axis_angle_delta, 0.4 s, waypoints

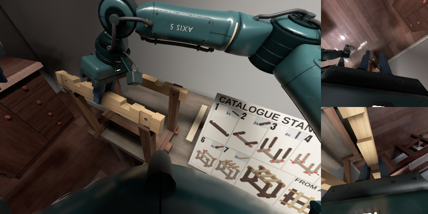R 377 161 1095, -7 43 -90, -83 48 29, 24. L 399 444 1128, -6 25 -97, 97 25 0, 26. Base. Head 0 48. Camera 108 0 1349, 67 0 -74, 0 -100 0

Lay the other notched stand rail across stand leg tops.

right position: -0.4 0.2 -0.2; rotation: -0.50 -0.87 -0.01 14.7; gripper: 0.0
left position: 0.0 0.0 0.0
base: 0.0 0.0 0.0
head: -0.1 -0.1
